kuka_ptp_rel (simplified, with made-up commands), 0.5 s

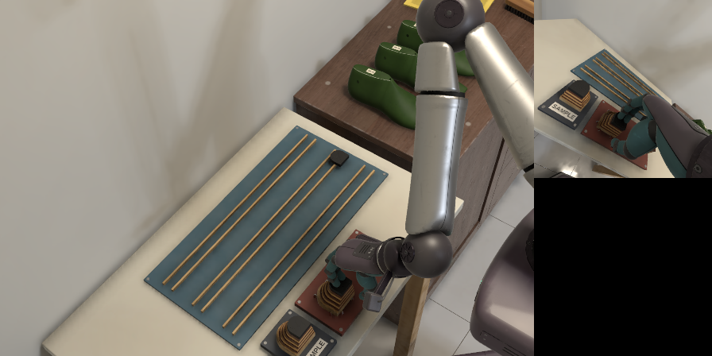R joints 17 64 57 140 48 -74 -44, 356 160 89, 3 0 -100, 100 0 3, 38, tips 15 20 124, 23 73 125, 6 73 125, -10 41 65, -21 39 59. Torso joints 757. Base. Camera 29 710 1211, 42 -46 -78, -79 -61 -6

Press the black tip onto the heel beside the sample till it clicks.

PTP_REL {A1 0.17, A2 -0.89, A3 0.59, A4 0.17, A5 0.90, A6 0.43, A7 -0.23}
GRIP(38.7)
SET_index({index_x 0.8, index_y 0.7, index_z 1.0})
